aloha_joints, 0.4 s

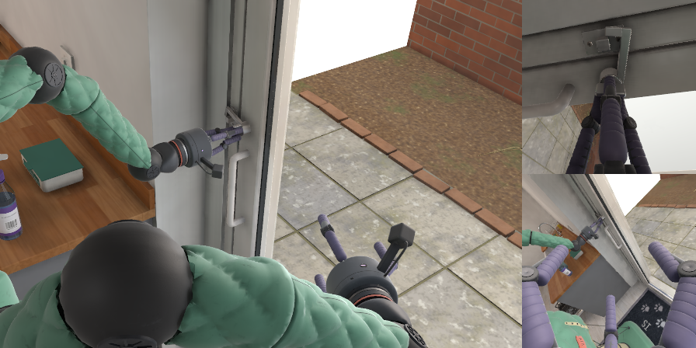R joints 28 -4 20 109 68 68 48, 491 -208 1416, 50 84 -24, 86 -50 3, 102. L joints 26 20 54 70 -31 -58 106, 714 362 1218, 100 0 0, 0 32 95, 15. Torso joints 447. Camera -34 -643 2041, 51 61 -60, 80 -60 7
[0.460, 0.345, 0.945, 1.225, -0.549, -1.017, 1.858, 0.14, 0.483, -0.074, 0.348, 1.904, 1.179, 1.179, 0.842, 1.00, 0.447]

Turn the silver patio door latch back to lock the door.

[0.457, 0.349, 0.925, 1.248, -0.535, -1.026, 2.071, 0.45, 0.483, -0.074, 0.348, 1.905, 1.179, 1.178, 0.842, 1.00, 0.447]
